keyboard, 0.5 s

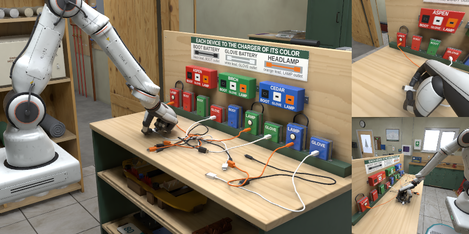R -109 571 1618, -32 89 31, 75 4 66, 4, tips 24 49 154, 25 84 157, 9 64 89, -14 61 79, -31 60 72. Base. Camera 570, -1 30 95, 100 2 0

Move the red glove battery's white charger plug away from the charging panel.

> z10 thumb 0 -9 1 index -1 8 1 middle 0 0 4 ring 0 -1 2 little -1 -1 2
